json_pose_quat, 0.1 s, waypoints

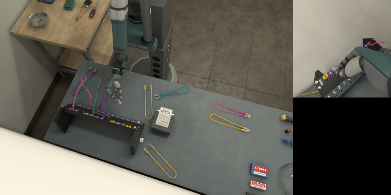R -20 600 1063, -64 67 -38, 73 68 -2, 2, tips 15 34 125, 16 57 126, 7 45 64. Base. Camera -348 933 2090, 16 -34 -93, -95 -30 -5
{"arm": {"position": [-0.020, 0.600, 1.063], "rotation": [0.513, -0.334, -0.761, -0.215], "gripper": 0.002, "thumb": [0.015, 0.034, 0.125], "index": [0.016, 0.057, 0.126], "middle": [0.007, 0.045, 0.064]}, "base": [0.000, 0.000, 0.000]}

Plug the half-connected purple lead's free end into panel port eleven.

{"arm": {"position": [-0.020, 0.601, 1.067], "rotation": [0.512, -0.333, -0.762, -0.214], "gripper": 0.000, "thumb": [0.016, 0.044, 0.122], "index": [0.018, 0.045, 0.123]}}
